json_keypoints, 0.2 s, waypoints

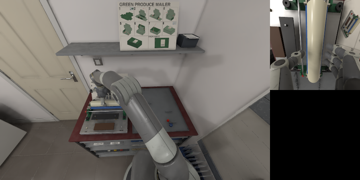R 535 492 153, 0 0 -100, 99 13 0, 66, tips 0 -46 176, 30 44 178, 0 43 178, -30 44 178. Base. Camera 22 165 816, 72 7 -69, 10 -99 0
{"arm": {"points": [534.0, 492.4, 272.8, 491.8, 486.7, 152.6, 577.3, 497.8, 153.0], "thumb": [0.0, -46.1, 175.7], "index": [30.3, 43.7, 178.1], "middle": [0.0, 43.4, 178.2], "ring": [-30.3, 43.5, 178.4]}, "base": [0.0, 0.0, 0.000]}

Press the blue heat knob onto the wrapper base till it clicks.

{"arm": {"points": [534.1, 492.7, 287.6, 491.6, 486.9, 167.4, 577.6, 498.1, 167.8], "thumb": [0.0, -45.7, 175.7], "index": [30.3, 44.1, 178.2], "middle": [0.0, 43.0, 178.3], "ring": [-30.3, 43.1, 178.4]}}
